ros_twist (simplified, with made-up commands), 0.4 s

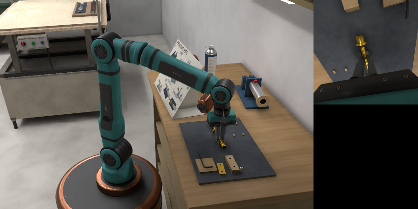R 519 -316 34, 0 0 -100, -100 3 0, 11. Base. Camera 94 -1432 863, 12 86 -49, 99 -15 -3

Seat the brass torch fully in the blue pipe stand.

twist: {linear: {x: 0.006, y: 0.006, z: 0.053}, angular: {x: 0.00, y: 0.00, z: 0.00}}
gripper: {position: 0.000}
cmd_vel: {linear: {x: 0.000, y: 0.000}, angular: {z: 0.000}}
